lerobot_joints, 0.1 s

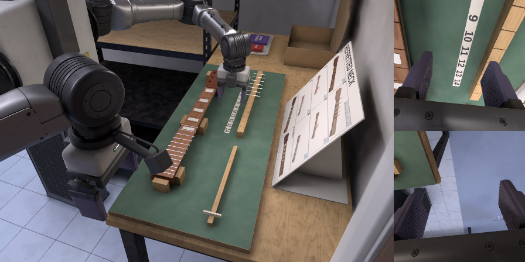R joints 117 68 -101 129 -74 94 -119, 380 -300 274, 0 0 -100, 0 -100 0, 94. L joints 74 60 -83 114 80 -87 -38, 460 301 92, -1 0 -100, 100 -3 -1, 64. Torso joints 336. Base. Camera 606 -572 638, -23 75 -62, 96 29 -1
{"right_j1.pos": 116.6, "right_j2.pos": 67.6, "right_j3.pos": -101.4, "right_j4.pos": 128.9, "right_j5.pos": -73.9, "right_j6.pos": 94.0, "right_j7.pos": -119.2, "right_grip.pos": 100, "left_j1.pos": 73.6, "left_j2.pos": 60.4, "left_j3.pos": -82.8, "left_j4.pos": 114.3, "left_j5.pos": 80.1, "left_j6.pos": -87.1, "left_j7.pos": -37.8, "left_grip.pos": 68, "t1.pos": 336.1, "forward.pos": 0.0, "left.pos": 0.0, "turn_left.pos": 0.0}

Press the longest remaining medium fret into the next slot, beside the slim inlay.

{"right_j1.pos": 116.6, "right_j2.pos": 67.6, "right_j3.pos": -101.4, "right_j4.pos": 128.8, "right_j5.pos": -73.9, "right_j6.pos": 94.1, "right_j7.pos": -119.2, "right_grip.pos": 100, "left_j1.pos": 73.7, "left_j2.pos": 62.2, "left_j3.pos": -81.9, "left_j4.pos": 106.9, "left_j5.pos": 81.0, "left_j6.pos": -86.4, "left_j7.pos": -47.0, "left_grip.pos": 68, "t1.pos": 336.1, "forward.pos": 0.0, "left.pos": -0.2, "turn_left.pos": 0.0}
